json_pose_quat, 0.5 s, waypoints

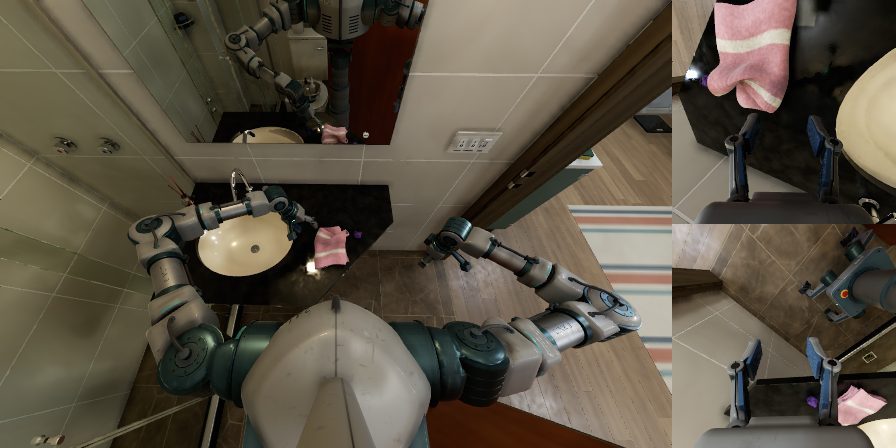R 325 -335 991, 0 -1 -100, -69 73 0, 58. L 462 117 973, 2 -34 -94, -6 94 -34, 61. Base. Head 0 62. Camera 51 -1 1771, 47 0 -88, 0 -100 0
{"right": {"position": [0.325, -0.335, 0.991], "rotation": [0.002, 0.369, -0.929, 0.002], "gripper": 0.058}, "left": {"position": [0.462, 0.117, 0.973], "rotation": [0.006, -0.032, 0.984, -0.174], "gripper": 0.061}, "base": [0.000, 0.000, 0.000], "head": [0.000, 1.080]}

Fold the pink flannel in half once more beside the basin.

{"right": {"position": [0.325, -0.336, 0.991]}, "left": {"position": [0.473, 0.071, 0.934], "rotation": [-0.024, 0.178, 0.974, -0.137]}, "head": [0.001, 1.080]}
